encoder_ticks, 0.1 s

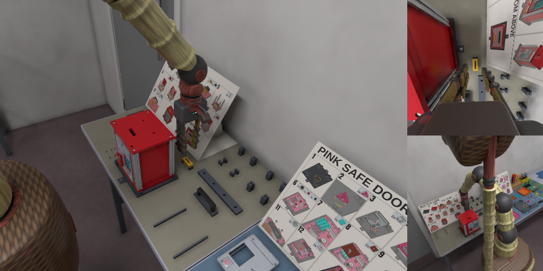R joints -1 16 41 83 0 40 -90, 601 8 895, -1 0 -100, 100 0 -1, 36. Torso joints 233. Base. Camera 207 -564 1514, 48 60 -63, 81 -58 7
2042,2229,2515,2994,2053,2504,1026,36,233,0,0,2048

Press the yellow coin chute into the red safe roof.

2041,2255,2533,2988,2052,2460,1027,36,233,0,0,2048
